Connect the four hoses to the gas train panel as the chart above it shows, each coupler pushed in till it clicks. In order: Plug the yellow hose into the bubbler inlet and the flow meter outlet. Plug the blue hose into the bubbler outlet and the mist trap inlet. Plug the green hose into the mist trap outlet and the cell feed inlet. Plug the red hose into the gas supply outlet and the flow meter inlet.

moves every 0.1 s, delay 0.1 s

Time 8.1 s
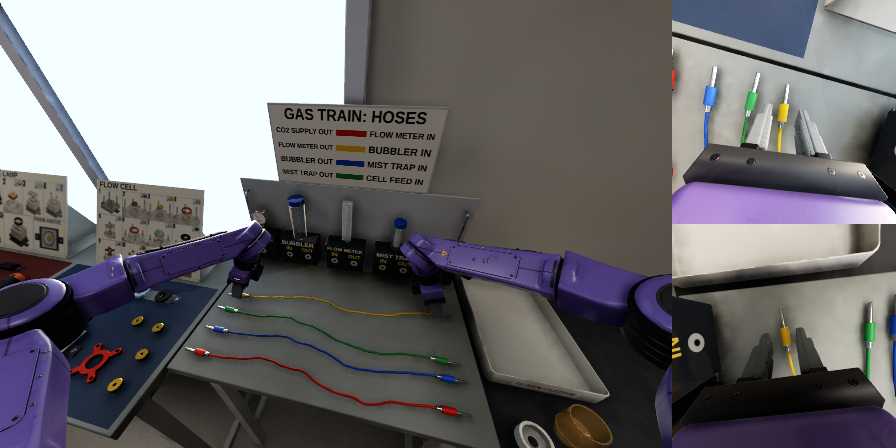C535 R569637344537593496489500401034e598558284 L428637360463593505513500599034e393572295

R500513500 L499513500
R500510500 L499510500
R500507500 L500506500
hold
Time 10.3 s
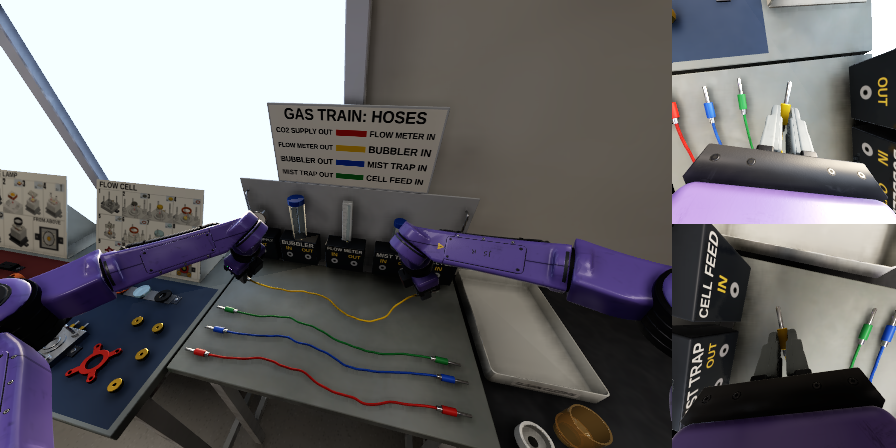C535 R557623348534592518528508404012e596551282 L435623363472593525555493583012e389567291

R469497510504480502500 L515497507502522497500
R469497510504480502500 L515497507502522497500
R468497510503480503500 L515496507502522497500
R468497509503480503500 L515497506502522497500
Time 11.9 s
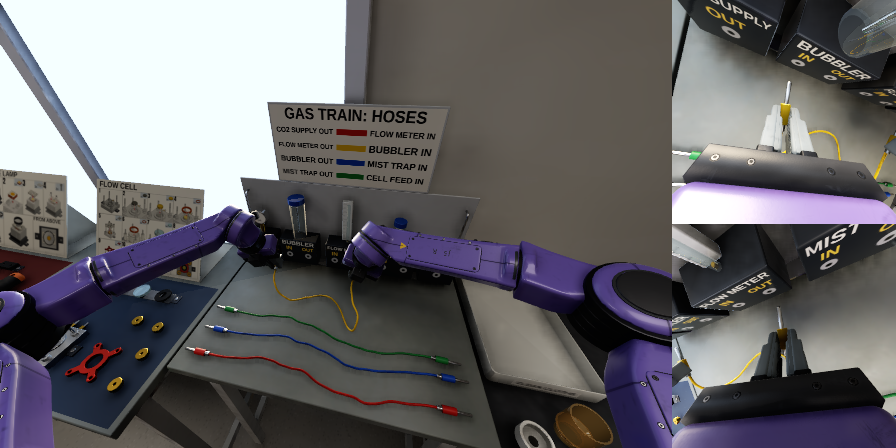C535 R512622362485589543593527475012e587561290 L457622373526590534596477487012e389573291

R500517511 L504517510500506499500
hold
hold
hold
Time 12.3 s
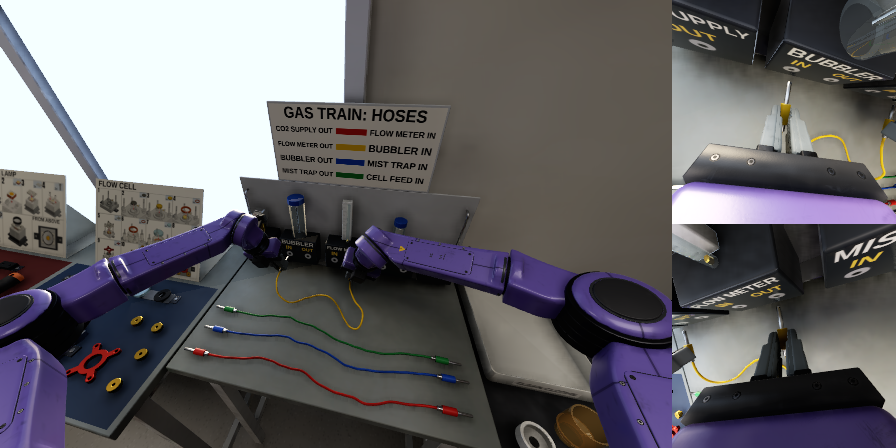C535 R511627366481588543594530481012e587564291 L458627376530590531595476480012e390575293

L500499500
L500500501
hold
hold
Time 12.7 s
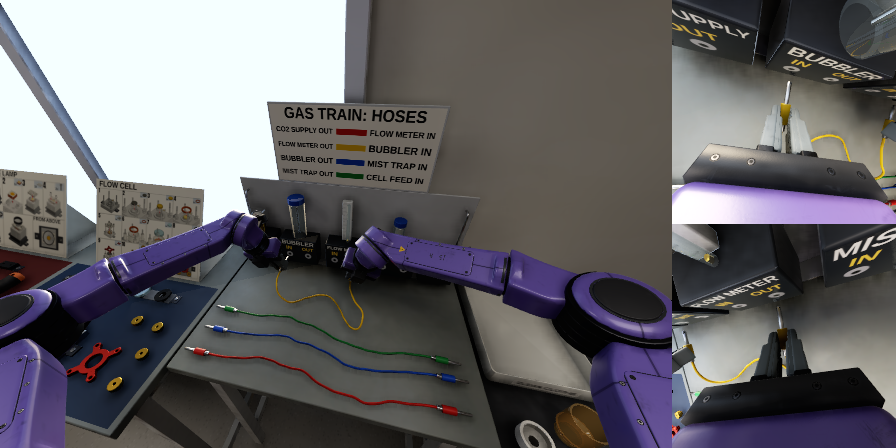C535 R511627366481588543594530481012e587564291 L458627377530590532595476480012e390575293

hold
hold
hold
hold
hold
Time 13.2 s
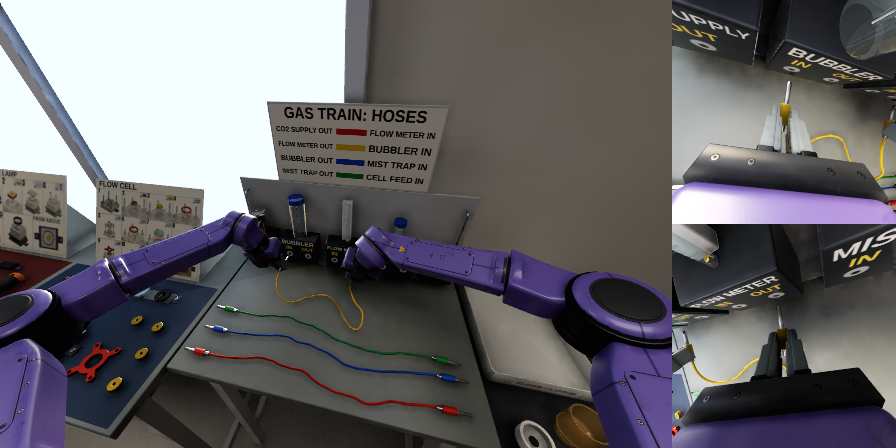C535 R511627366481588543594529481012e587564291 L458627377530590532595476480012e390575293

R500501502 L500501501
R500503504499500500500 L500502503
R500503506 L501502506
R501502508 L502501509
R502500511 L503500511
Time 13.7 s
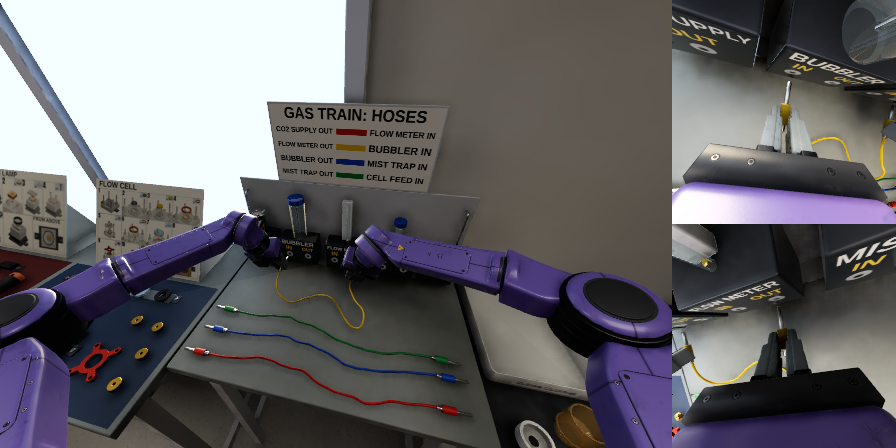C535 R511628368481589542594529480012e586565292 L458628379530590531595476480012e392575294

R504499513 L503499513
R504499514501500500500 L503499514
R504499516 L503499515
R504501515501500500500 L503501515502499500500
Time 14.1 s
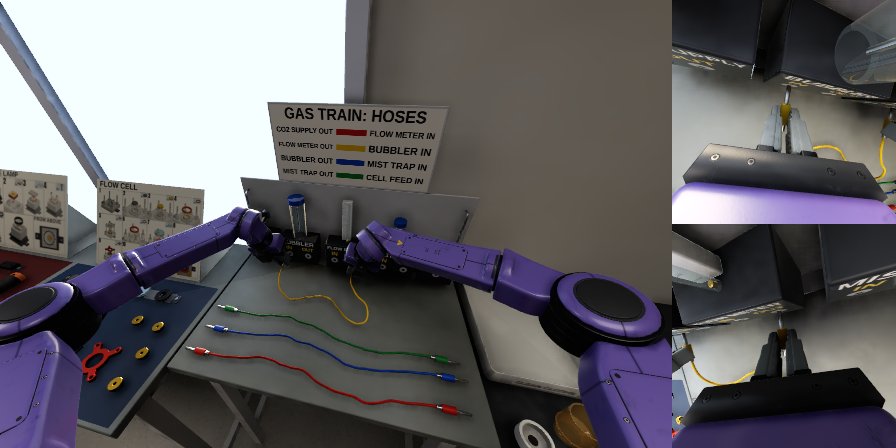C534 R513627373481589542594529480012e584566293 L459627384530590531595476480012e395575298

R504500515502500500500 L503500514
R504500515 L503500516
R504500515 L503500514502500499500
R505500517 L503501516
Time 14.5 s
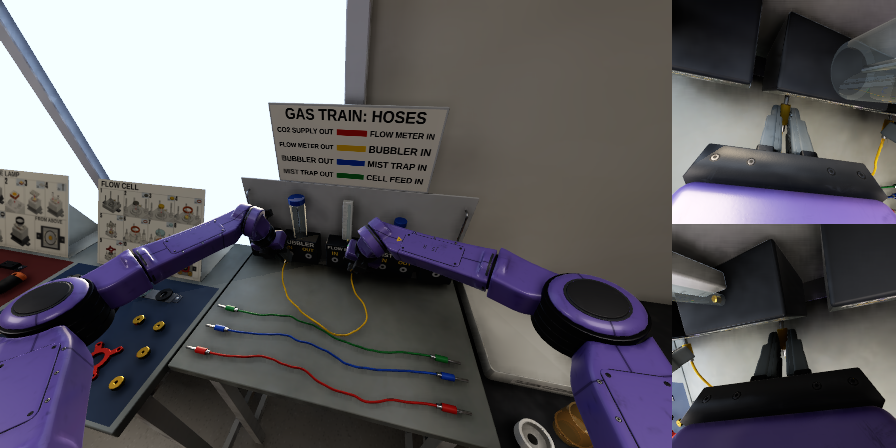C534 R513627376481589541594529481012e582568295 L460627387530590531595476480012e399575301

R505500518 L503501517
R505501518 L503501517503499500500
R504501514 L503501514
hold
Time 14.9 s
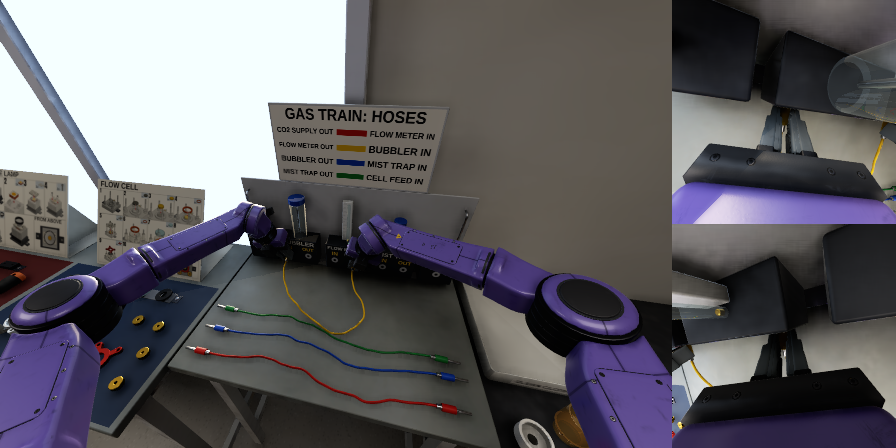C534 R514627379481589542594529481012e581568296 L460627390530590532595476480012e401575303

R504501512 L502501511
R502501507 L501501505502500499500
R500501501501501500500 L499501499501500500500
R500501500 L499501498
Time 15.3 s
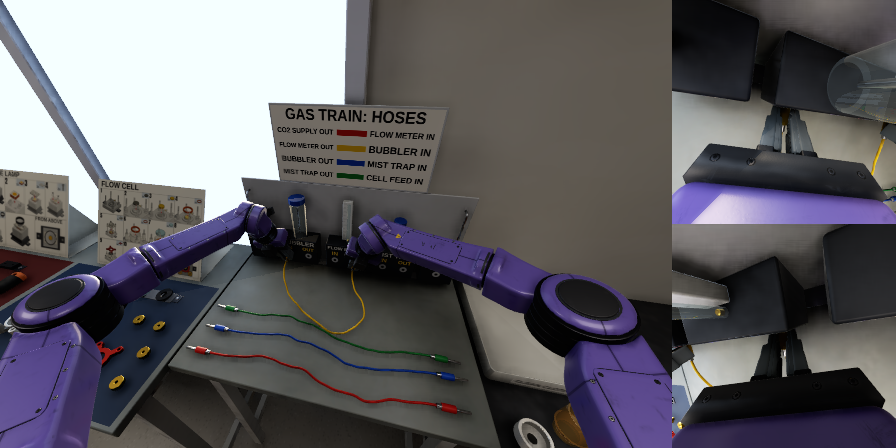C534 R514627377481589542594529481012e582568294 L460627389530590532595476480012e399575301

hold
hold
hold
R500500500500500500500 L500500500
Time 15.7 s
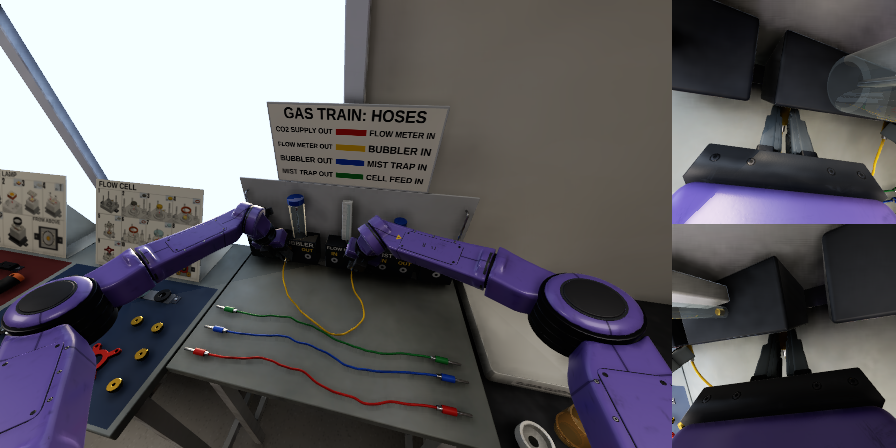C535 R513627377481589542594529481012e582567294 L460627388530590532595476480012e398575300

hold
hold
hold
L500500500
hold
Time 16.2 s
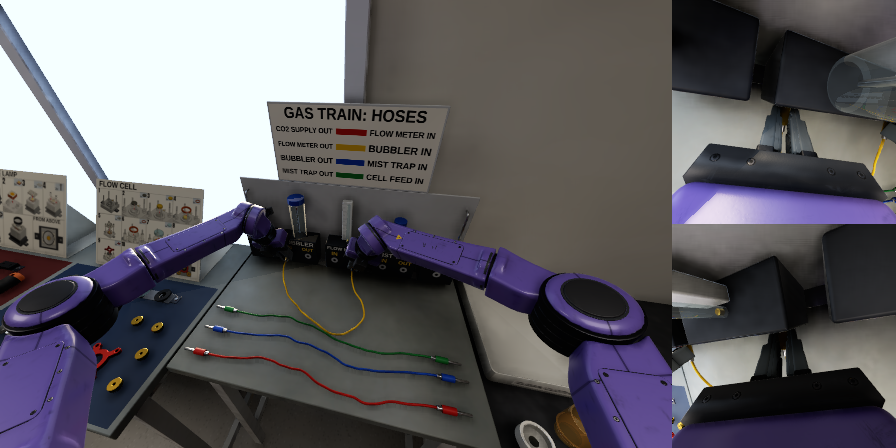C535 R513627377481589542594529481012e582567294 L460627388529590532595476480012e399575300

hold
hold
R500500500500500500515 L500500500500500500515
hold
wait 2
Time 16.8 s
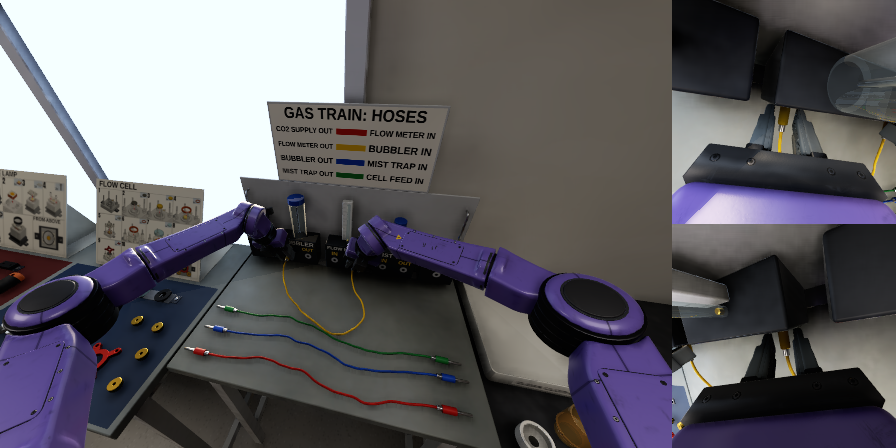C535 R513627377481589542594529481027e582567294 L460627388529590532595476480027e399575300

hold
hold
R501492486500501500500 L494492486499498500500
R502485472499504499500 L489485473499496500500
R507480460499510498500 L483480464500490501500
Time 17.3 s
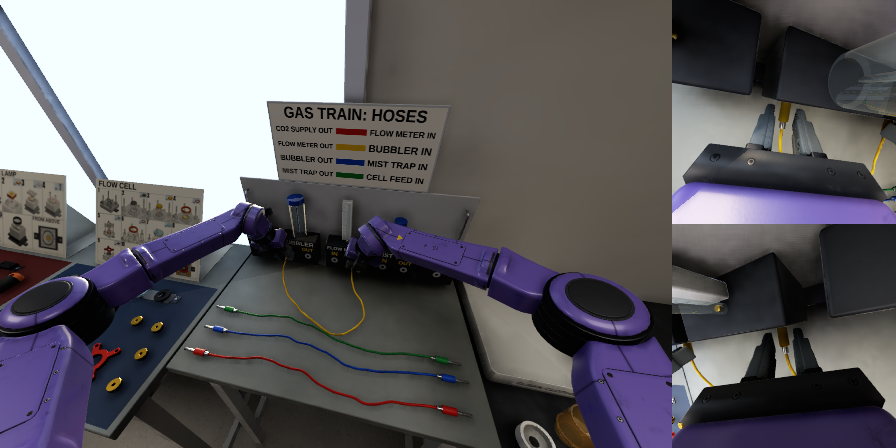C535 R514625372482589542593529479027e585565291 L458625383529590532595476482027e395573296

R512481457499515497500 L481482462500484502500
R518488460498519496500 L480488467500480503500
R523496465497520496500 L481495473499479504500
R526501468497521496500 L482500477499479504500
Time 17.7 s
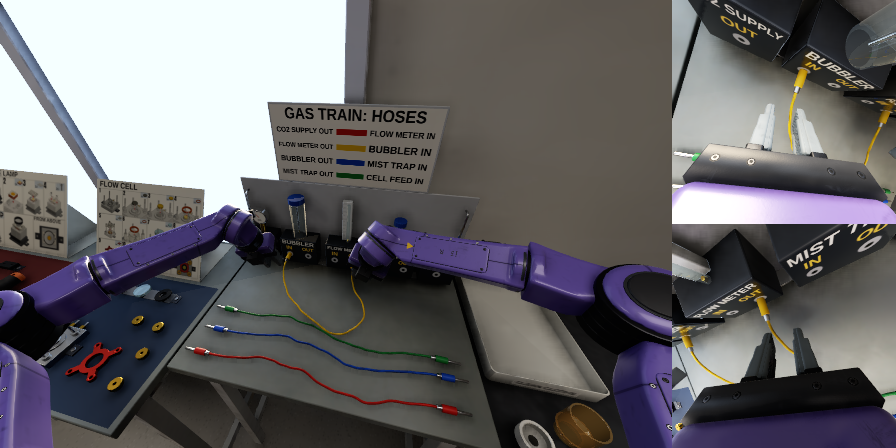C535 R519620358494590544588525459027e591556288 L451620372518591538598479503027e386571289

R527502468497521496500 L482502478498479504503
R527501467497522496500 L481501477498478503500
R527501467497522497503 L481501477498478503500
R527501467496521497500 L482501477499478504500
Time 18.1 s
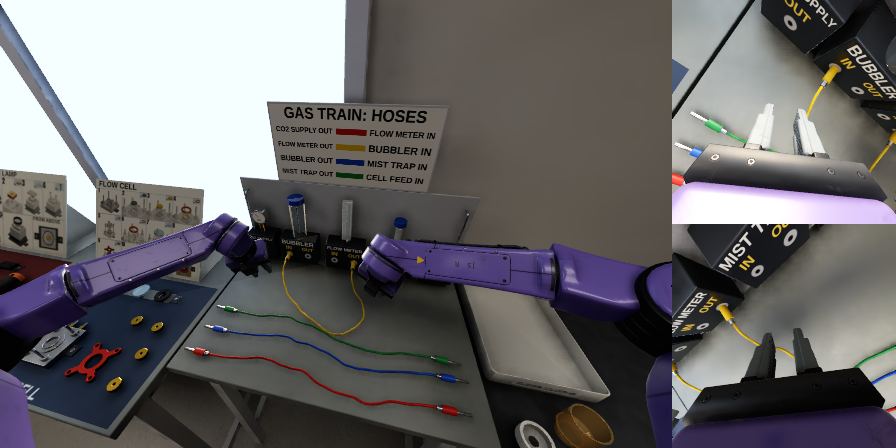C535 R529621346509591540574521436029e595552283 L445620364504592540594483530030e382570284

R527502468496521497500 L482502477498478504500
R527502468496521497500 L482501477498478503500
R527502467496522497500 L482501476497478503500
R527501466496522497500 L482501476497479503503
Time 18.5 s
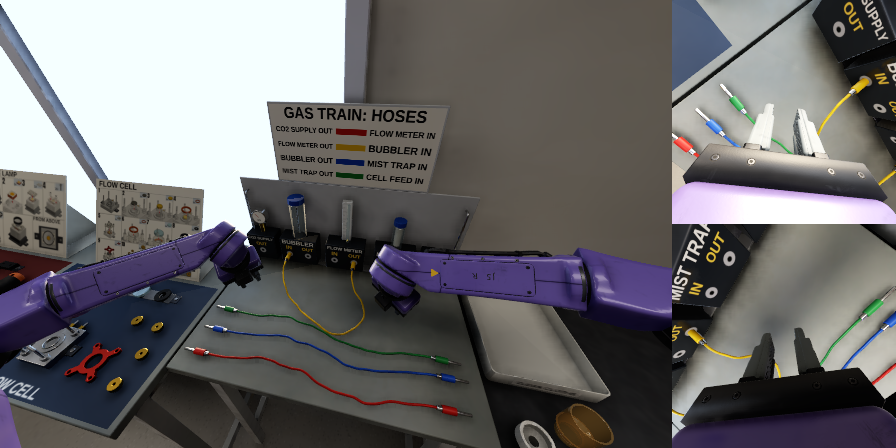C535 R539621334522592532556516418030e599549279 L438621355490592537582487555030e380569280

R526501466495521498503 L482502476497479503500
R526501466495521498500 L482502476497478503500
R526502466495521498500 L482502475497478503500
R526502466496522498500 L483501475497478503500
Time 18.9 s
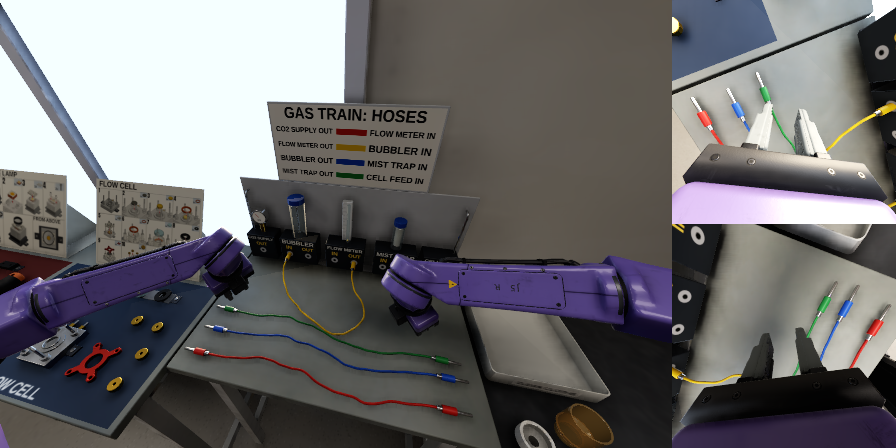C535 R548622322530593520532510406033e604547275 L432621346478593530565491575033e378569278

R525502466495522499500 L483501475497478502500
R524502466495521499500 L484502476497478502500
R523504468495521499500 L484504477496479502500
R520510472495521499500 L486510479496479502500
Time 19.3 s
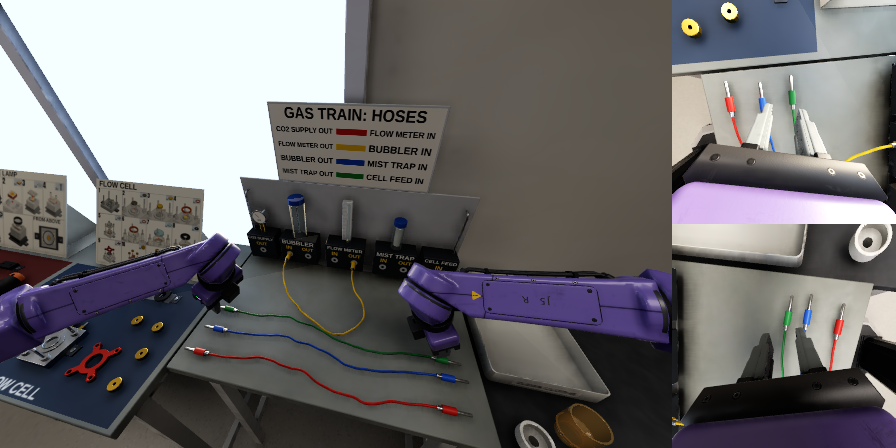C535 R557623310535594507506505400033e610548269 L425622337470593519542495590033e376569275

R516518477495521500500 L489517482496479501500
R510525484496517500500 L493525488497483501500
R505528491498511500500 L496529493498488501500
R502520497499506500500 L498521497
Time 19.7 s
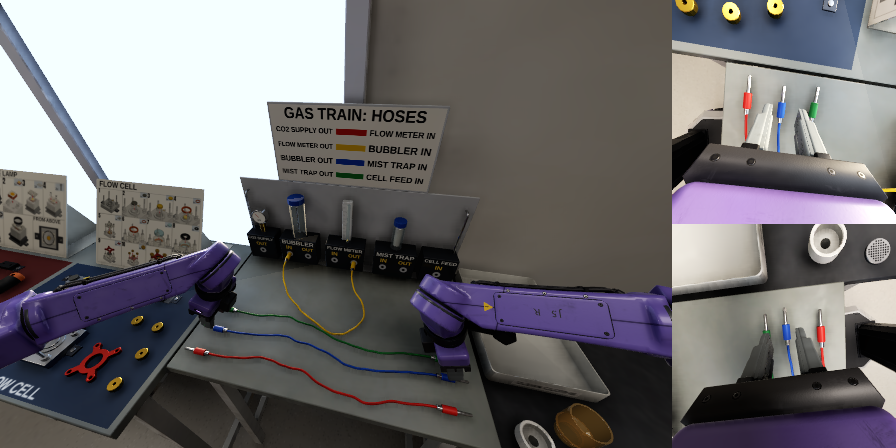C535 R562630303535594495484500401033e613553269 L422630332465593508521499598033e376571275

R501510499
hold
hold
hold
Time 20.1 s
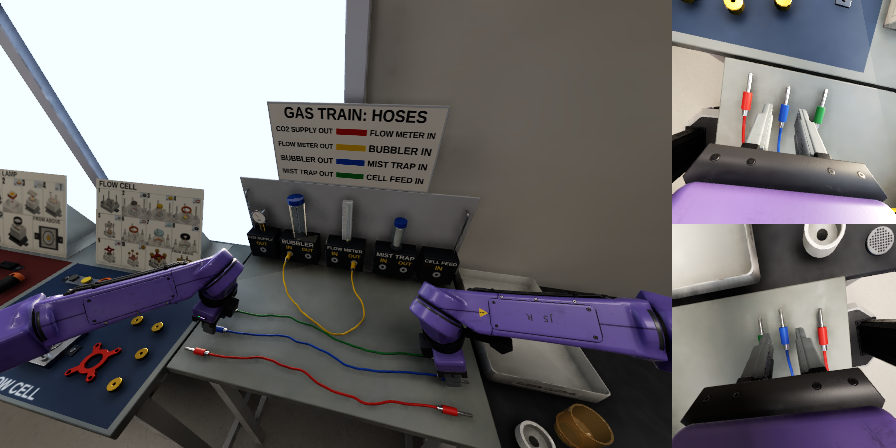C535 R562633303535594494482500402033e613554270 L422633332465593508520499598033e376572276

R500503500499501499500 L502504501499500500500
R500507501499502499500 L503509502499501500500
R500512500 L503513501e501508504
R500514500500501500500 L501514501e500509502
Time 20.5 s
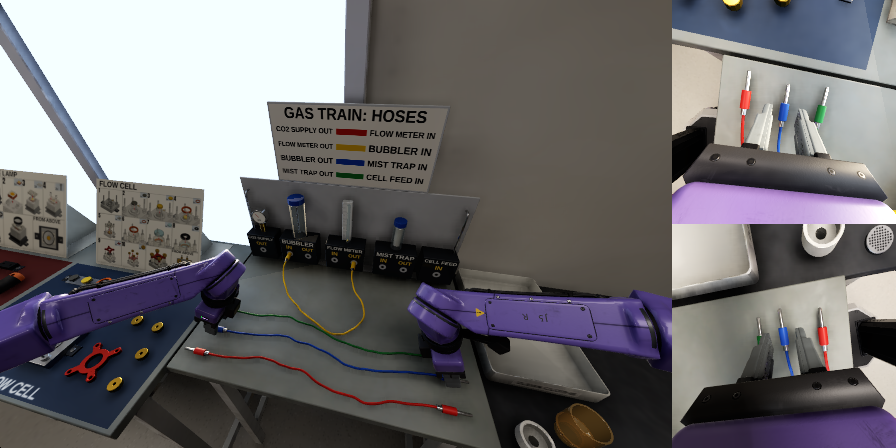C535 R562636303535593492480499402033e613555271 L423635332465593507520500598033e377573277

R500514500 L500514500e500507501
R500513500 L500513500e500504501
R500510500 L501510500e502502502
R500507500 L500506500
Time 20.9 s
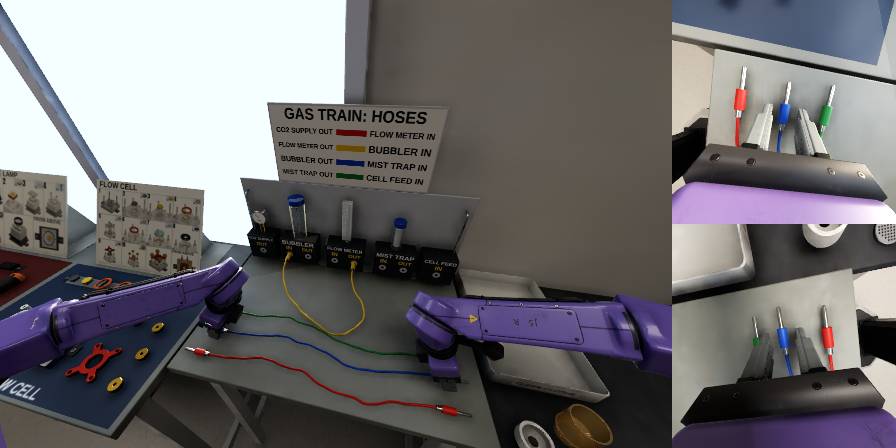C535 R562640303535593492480499402033e612558272 L423641332465593507520500598033e377575278

L500503500
hold
hold
hold
R500500500500500500467 L500500500500500500467
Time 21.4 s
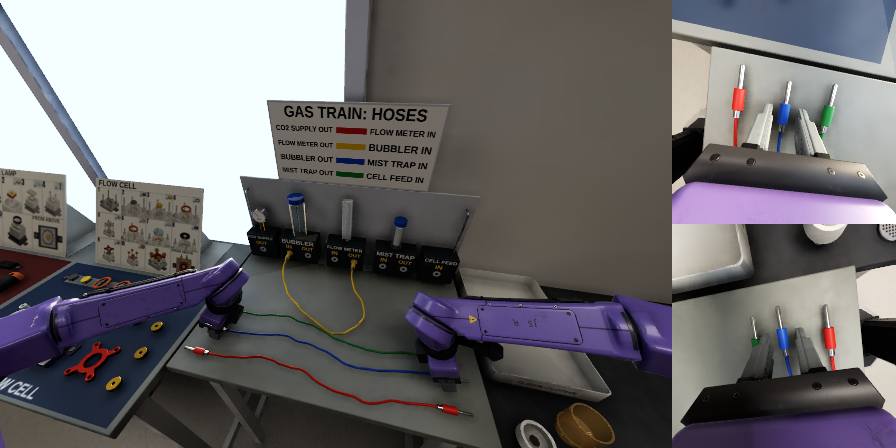C535 R562640303535593492480499402033e612558272 L423640333465593507521500598033e377574278

hold
hold
hold
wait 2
R499484501501498500500 L501485500500503500500
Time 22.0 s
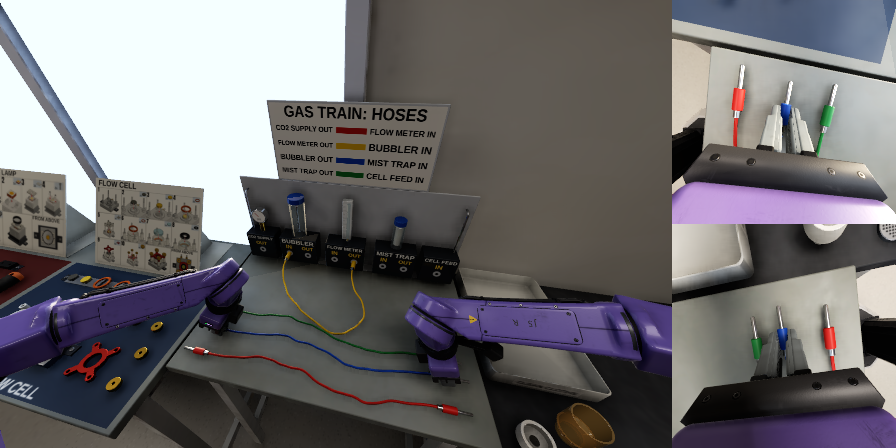C535 R562640303535593492480499402012e612558272 L423640332465593507521500598013e377574277

R498469502502495500500 L503469501501506500500
R496459505504489500500 L506459503503511499500
R495461509505483500500 L509461506505516498500
R492471516505480500500 L514471511505519497500
